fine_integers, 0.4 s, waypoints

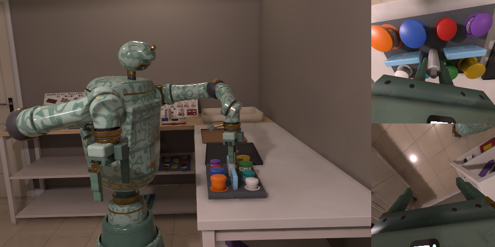R 342 -563 192, 1 0 -100, -1 100 0, 110. L 515 18 102, 1 1 -100, 2 100 1, 26. Base. Camera 797 -1186 490, -37 91 -19, 93 37 -4
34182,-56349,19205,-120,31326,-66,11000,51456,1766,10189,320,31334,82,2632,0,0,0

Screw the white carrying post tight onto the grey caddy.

34131,-56312,19241,-119,31321,-79,11000,51322,1764,10130,13636,28281,173,0,-6,4,2
